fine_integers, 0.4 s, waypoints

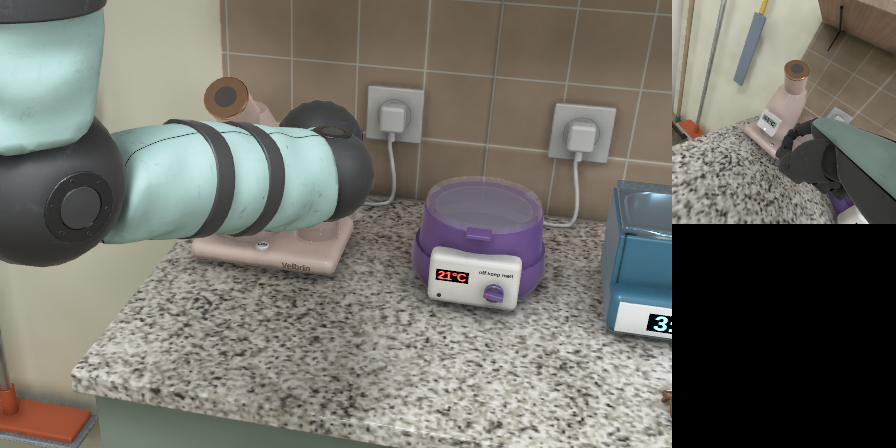R 198 333 123, -9 20 -97, 25 95 18, 0, tips 33 78 95, 26 110 121, 5 40 64, -11 38 59, -27 36 54. Base. Camera 10 -493 594, 26 84 -47, 96 -29 2
19800,33299,12298,-3723,-29872,-2929,0,3302,7768,9465,2646,11013,12117,500,3987,6389,-1125,3774,5855,-2678,3587,5416,0,0,0

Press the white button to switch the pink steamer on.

19623,32433,12886,-3695,-29901,-2804,0,3312,7786,9545,2622,10937,12150,500,3989,6380,-1104,3778,5846,-2651,3555,5464,1,20,0
